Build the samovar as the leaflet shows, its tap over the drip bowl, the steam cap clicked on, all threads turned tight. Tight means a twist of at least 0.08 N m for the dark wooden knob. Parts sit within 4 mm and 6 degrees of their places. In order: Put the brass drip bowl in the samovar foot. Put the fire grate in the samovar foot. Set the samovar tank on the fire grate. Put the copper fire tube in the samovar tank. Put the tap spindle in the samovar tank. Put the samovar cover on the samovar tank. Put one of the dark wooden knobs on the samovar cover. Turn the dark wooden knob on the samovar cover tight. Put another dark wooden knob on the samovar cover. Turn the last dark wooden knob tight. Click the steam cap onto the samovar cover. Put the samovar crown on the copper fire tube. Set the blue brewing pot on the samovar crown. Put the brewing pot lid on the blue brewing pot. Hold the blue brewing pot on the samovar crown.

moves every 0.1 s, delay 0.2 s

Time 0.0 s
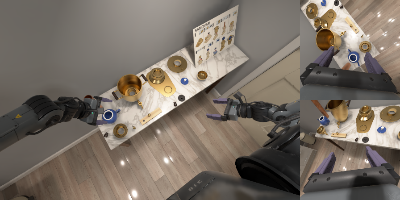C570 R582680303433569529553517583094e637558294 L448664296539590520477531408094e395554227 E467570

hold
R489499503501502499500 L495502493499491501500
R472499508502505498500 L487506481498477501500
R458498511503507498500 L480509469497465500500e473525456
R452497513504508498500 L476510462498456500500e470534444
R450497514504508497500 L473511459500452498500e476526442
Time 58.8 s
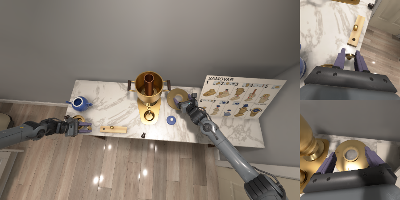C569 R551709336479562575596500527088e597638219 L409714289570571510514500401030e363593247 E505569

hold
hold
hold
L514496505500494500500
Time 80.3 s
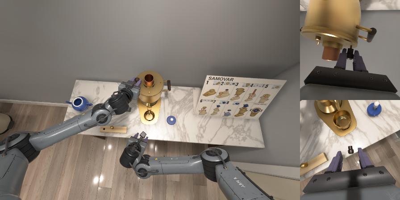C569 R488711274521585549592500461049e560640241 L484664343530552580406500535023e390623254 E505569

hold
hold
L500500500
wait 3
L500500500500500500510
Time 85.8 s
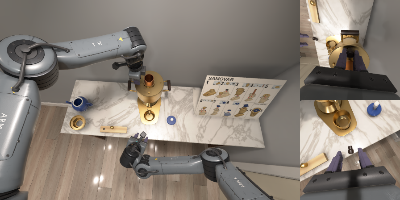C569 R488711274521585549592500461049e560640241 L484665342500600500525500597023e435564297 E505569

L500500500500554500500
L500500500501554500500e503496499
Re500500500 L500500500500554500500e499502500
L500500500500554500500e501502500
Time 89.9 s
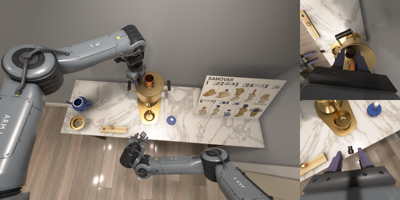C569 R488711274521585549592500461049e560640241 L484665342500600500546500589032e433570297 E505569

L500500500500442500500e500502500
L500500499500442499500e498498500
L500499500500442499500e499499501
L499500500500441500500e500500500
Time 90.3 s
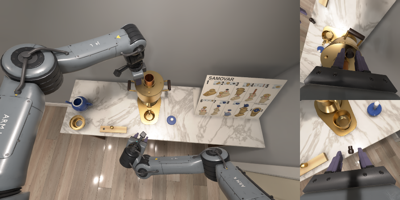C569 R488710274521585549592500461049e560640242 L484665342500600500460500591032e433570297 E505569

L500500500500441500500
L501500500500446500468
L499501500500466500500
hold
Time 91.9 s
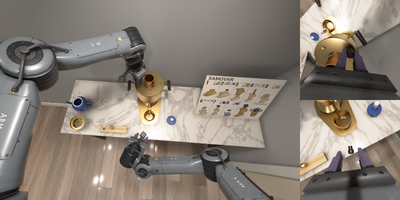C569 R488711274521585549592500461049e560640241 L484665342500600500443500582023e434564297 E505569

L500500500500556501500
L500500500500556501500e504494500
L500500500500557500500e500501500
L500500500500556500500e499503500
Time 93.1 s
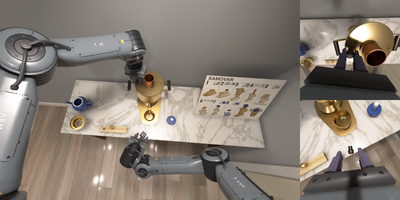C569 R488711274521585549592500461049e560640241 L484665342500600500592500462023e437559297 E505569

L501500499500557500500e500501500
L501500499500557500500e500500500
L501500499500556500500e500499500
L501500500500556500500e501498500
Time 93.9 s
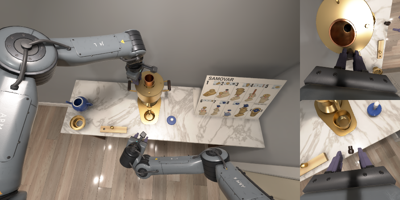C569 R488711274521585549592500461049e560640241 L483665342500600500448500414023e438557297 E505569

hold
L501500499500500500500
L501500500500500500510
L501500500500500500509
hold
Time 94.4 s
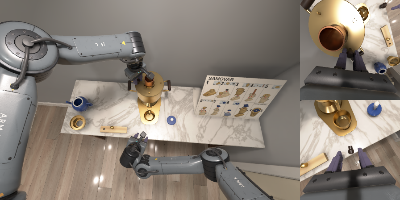C569 R488711274521585549592500461049e560640241 L483665342500600500426500433023e439555296 E505569

hold
L500500500500495500500
L500500500500476500500
L500500500500455500500
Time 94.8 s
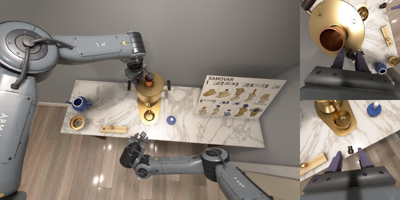C569 R488711274521585549592500461049e560640241 L484665342500600500425500433033e439555296 E505569

L499500500500446500500
L499500500501444500500
L500501500500444500500
L501501500500445500500
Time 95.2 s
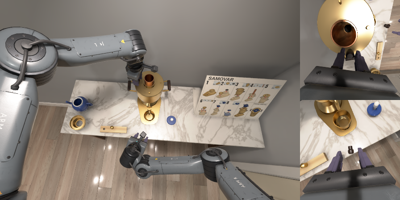C569 R488711274521585549592500461049e560640241 L484665342500600500473500404032e436559297 E505569

L500500500500444500500
L499500500500444500500
L500500500500444500500
L500500500500444500500e498505499
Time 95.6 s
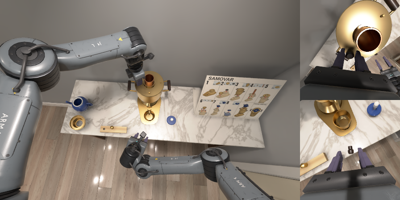C569 R488711274521585549592500461049e560640241 L484665342500600500545500411032e434566297 E505569

L500500500500444500500
L500500500500444500500e499501499
L500500500500444500500e501496500
L500499500501445500500
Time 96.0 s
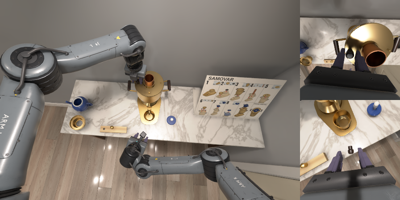C569 R488711274521585549592500461049e560640241 L484665342500600500599500486032e432570297 E505569

L500500499500444500500e499501500
L500501500500444500500e502498500
L501500501500444500500e502499500
L500500500500444500500e500499499
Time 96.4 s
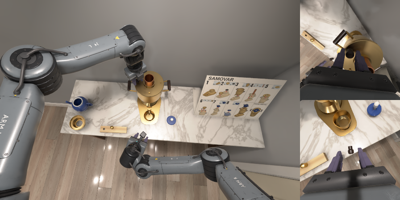C569 R488711274521585549592500461049e560640241 L484665342500600500576500565032e432570297 E505569

L500500499500444500500e500500500
L500500500500444500500e500500499
L500501500500444499500e499498500
L500500500500444499500
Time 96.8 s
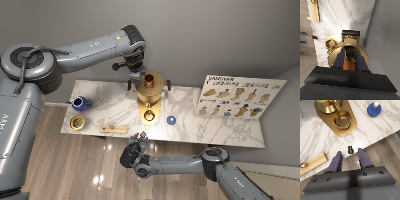C569 R488711274521585549592500461049e560640241 L484665342500600501501499600032e432569297 E505569

L499500500500444500500e500503501
L500500500500444500500e502497501
L501499500500444500500
L500500500500448500468e499506499
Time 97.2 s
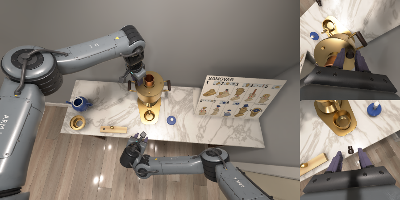C569 R488711274521585549592500461049e560640241 L484666342500600500433500574032e432570297 E505569

L499501500500467500500
hold
L500500500
hold
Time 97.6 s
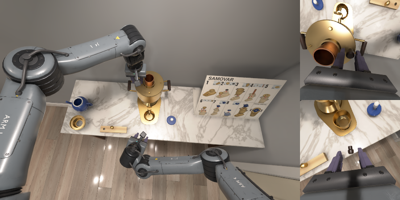C569 R488711274521585549592500461049e560640241 L484666342500600500400500502032e432571297 E505569

hold
L500500500500504500500
L501500500500524500500
L501500500500545500500
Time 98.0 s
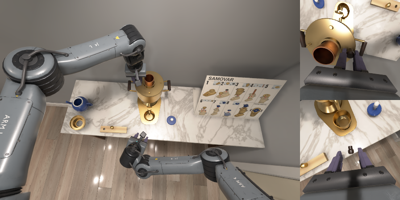C569 R488711274521585549592500461049e560640241 L484666342500600500400500501023e432571297 E505569

L500500499500554500500
L500500499500556500500e503485502
L500500500500557500500
L500500500500557500500
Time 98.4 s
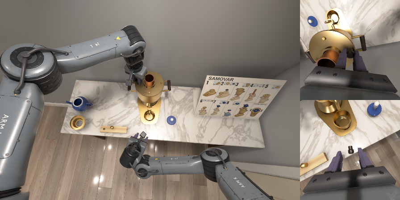C569 R488711274521585549592500461049e560640241 L484666342500600501416500554023e432569297 E505569

L500500500500557501500
L500500500500556501500e508484500
L500500500500556500500
L500500499500557500500e502492500
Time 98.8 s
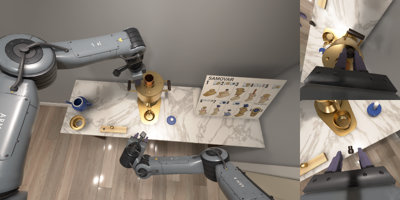C569 R488711274521585549592500461049e560640241 L484665342500600500476500597023e435562297 E505569

L500500499500556500500e499501500
L501500500500556500500e500502500
L501500500500557500500e500501500
L501500500500557500500e501500500
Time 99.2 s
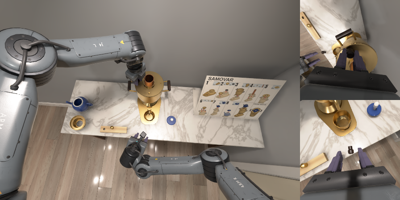C569 R488711274521585549592500461049e560640241 L484666342500600500566500575023e436559297 E505569

L500500500500556500500e500501500
L500500500501556500500e500498500
Re500500500 L500500500501557500500e501499500
L501500500500557501500e501503500
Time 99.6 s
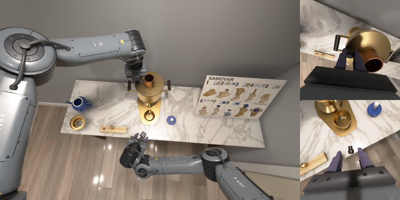C569 R488711274521585549592500461049e560640241 L484665342500600500600500509023e436559297 E505569

L501500500500557500500
L501500500500556500500e501498500
L501500499500556500500e501499500
L501500499500556500500e500500500
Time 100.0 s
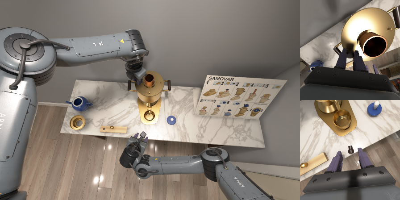C569 R488711274521585549592500461049e560640242 L484665342500600500572500431023e437558297 E505569

L501500499500557500500e499503500
L501500499500557500500
L501500499500557500500
L501500500500552500500
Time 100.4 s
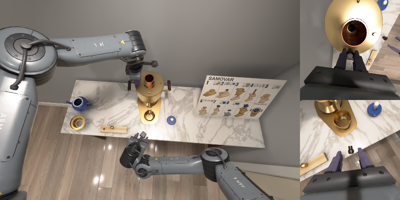C569 R488711274521585549592500461049e560640241 L484666342500600500484500401023e437559297 E505569

L501500500500532500500
L501500500500511500500
L501500499500502500500
hold
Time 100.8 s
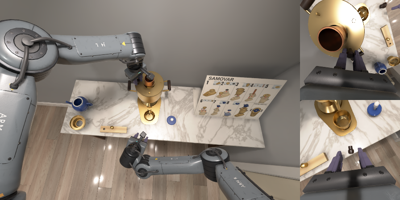C569 R488711274521585549592500461049e560640241 L484666342500600500424500435023e439554296 E505569

L501500500500500500510
L501500500500500500509
hold
L500500499500499500500
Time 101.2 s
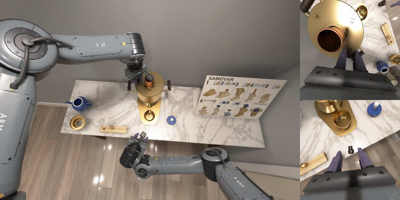C569 R488711274521585549592500461049e560640241 L484665342500600500422500437023e439554296 E505569

L499500500500495500500
L499500500500477500500
L500500500500456500500
L500500500500447500500
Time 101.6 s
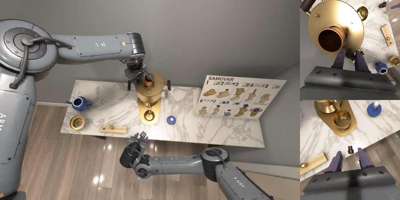C569 R488711274521585549592500461049e560640241 L484665342500600500427500431032e439554296 E505569

L500500500500446500500
L500500500500445500500
L500500501500446500500
L500501500500446500500
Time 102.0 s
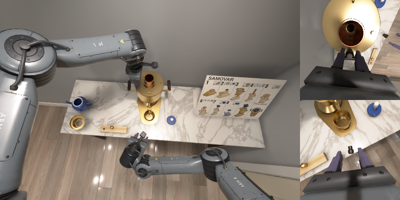C569 R488711274521585549592500461049e560640241 L484665341500600500498500400032e436560297 E505569

L499501500500445500500
L500500500500446500500
L500500500500446500500
L500500500500445500500e498505499
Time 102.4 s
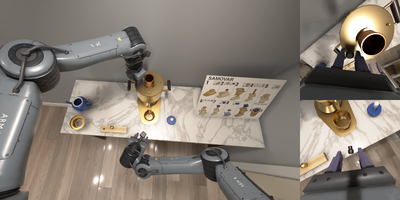C569 R488711274521585549592500461049e560640241 L484666342500600500565500424032e433566297 E505569

L500500500500445500500e500500500
L501500500501446500500e499501500
L500501499500446500500e499501500
L500500500500446500500e500500499
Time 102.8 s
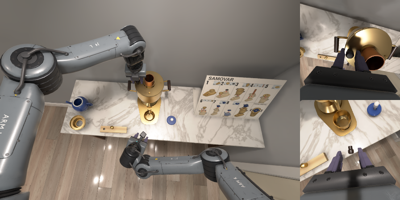C569 R488711274521585549592500461049e560640241 L484666342500600500600500507032e432569297 E505569

L500499501500445500500e500500499
L500500500500445500500e501498500
L500500500500450500494
L500500500500469500500
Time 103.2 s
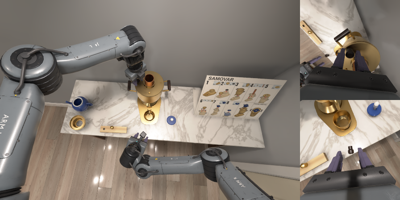C569 R488711274521585549592500461049e560640241 L484666342500600500562500578032e432570297 E505569

L500500500500489500500
L500500500e501495500
L500500500e500497500
L500500500500500500494e500500500
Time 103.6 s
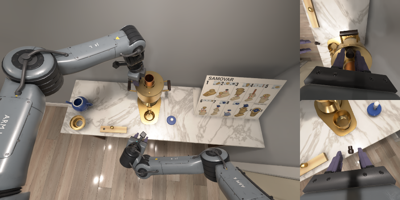C569 R488711274521585549592500461049e560640241 L484666342500600500528500596030e432571297 E505569

hold
L500500500500500500494
hold
hold
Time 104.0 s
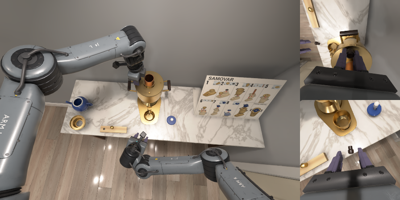C569 R488711274521585549592500461049e560640241 L484666342500600500528500596024e432570297 E505569

L500500500500504500500
L500500500500525500500
L501500500500546500500
L501500500500555500500
L500500500500557500500e505483501
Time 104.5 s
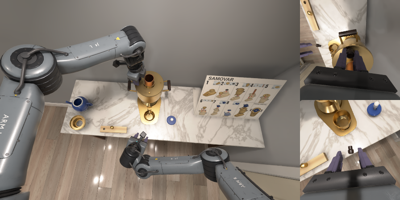C569 R488711274521585549592500461049e560640241 L484666342500600500535500594024e432569297 E505569

L500500500500558500500
L500500500500557500500
L500500500500557500500
L500500500500557501500e505490500
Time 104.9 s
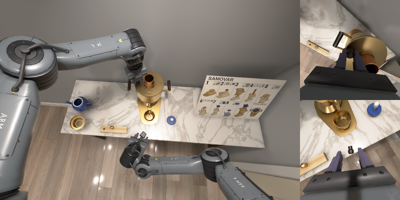C569 R488711274521585549592500461049e560640241 L484666342500600500596500526024e434563297 E505569

L500500500500557501500e503495500
L501500500500557500500e501498500
L501500500500557500500e501499500
L501500500500558500500e501499500
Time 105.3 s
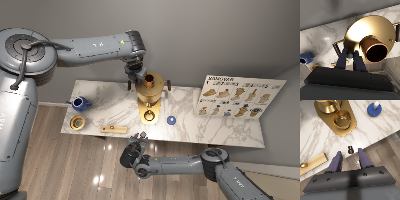C569 R488711274521585549592500461049e560640241 L484666342500600500588500453024e436559297 E505569

L501500500500557500500e500500500
L501500499500555500500e500500500
L500500499500543500500e498503500
L500500499500528500504
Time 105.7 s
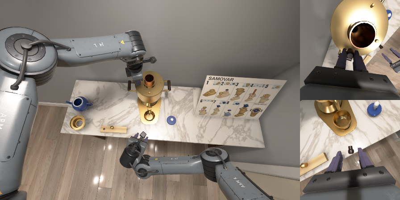C569 R488711274521585549592500461049e560640241 L484666342500600500511500401024e437559297 E505569

L500500499500516500500
L500500499500510500504
hold
hold
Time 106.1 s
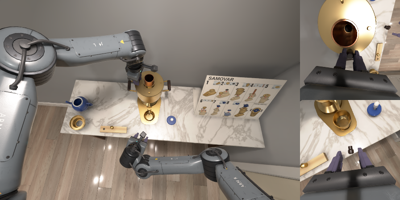C569 R488711274521585549592500461049e560640241 L484665342500600501465501406024e436558297 E505569

hold
hold
hold
L500500499500501500511
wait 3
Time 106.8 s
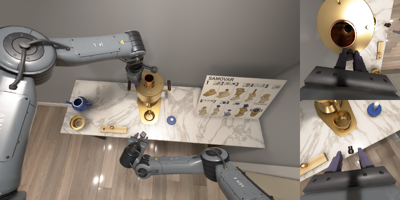C569 R488711274521585549592500461049e560640241 L484666342500600501461501408024e436558297 E505569

hold
hold
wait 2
R501511503 L498485498500498500500
R502521506 L494473495501495499509
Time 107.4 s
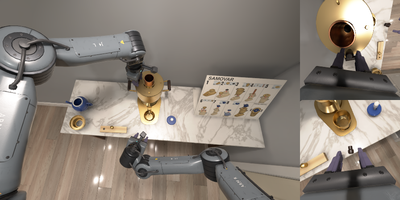C569 R488711274521585549592500461049e560640241 L484666342500600501460501408035e436558297 E505569

R502524506 L484481484504486494500
R502522506 L475497471506476490500
R501520505 L472512466508471487500
R502517504500500500460 L475522466508469486500
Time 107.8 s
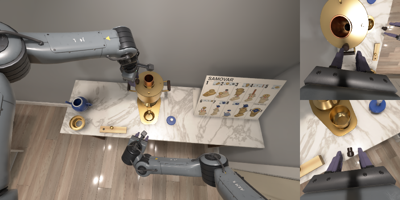C569 R489719277521585549592500461049e559642237 L479658337506600505475507403043e426553296 E505569

R502510503500500500460 L479526466508470487500
R501504500500500500460 L481526468508472488500
L483524473506476489500
R500500500500500500460 L486521478505479490500
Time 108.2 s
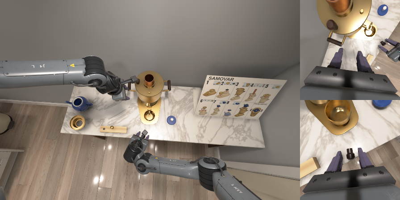C569 R490725279521585549592500461049e557643234 L468667322519595523523519404044e397561288 E505569

R500499501500500500470 L485523478506478491500e477523481
L483526474507476490500e473532473
L481528471508474488500e469539464
L478530470508472488500e472540461
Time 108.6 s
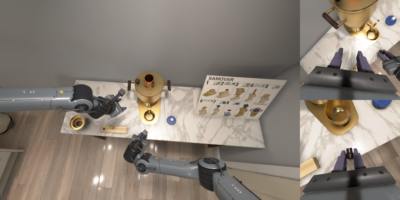C569 R490725279521585549592500461024e557644233 L461678311522589539557521420044e383572279 E505569

R500493500 L478527473507474489500e478538461
R501484501 L478524476507476490500e486537464
R501481501 L478523478507477490500e494537469
R500483500 L477525478507477490500e502541472
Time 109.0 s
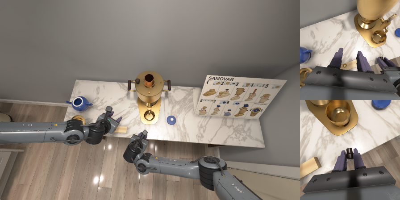C569 R490724278521585549592500461024e557643234 L453688300518582554584516448044e372588263 E505569

R500484500 L476525478508477490500e508542475
R500490500 L480523482507481492500e512535483
L487520488505487495500
L494514495504493498500
